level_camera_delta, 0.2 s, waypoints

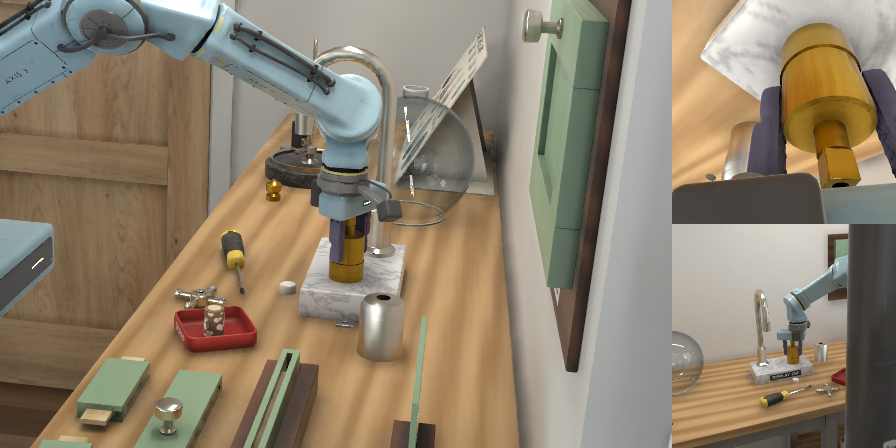R 34 492 1360, 0 100 0, 61 0 80, 44. Base. Camera 1415, 2 32 95, 100 -6 0

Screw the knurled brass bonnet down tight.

R497500503500520500490 B500500500
